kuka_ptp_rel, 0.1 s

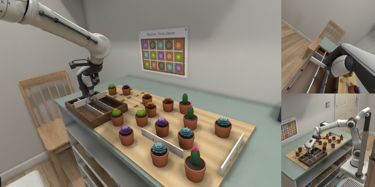R joints -22 11 105 28 66 -110, 495 334 77, 0 6 -100, 0 100 6, 0, tips 21 57 176, 33 77 178, 9 78 178, -14 60 79, -31 59 72. Torso joints 349. Base. Camera 201 -396 375, 61 70 -39, 72 -68 -10

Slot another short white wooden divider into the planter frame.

PTP_REL {A1 -0.09, A2 0.10, A3 -0.03, A4 0.08, A5 -0.13, A6 0.05}
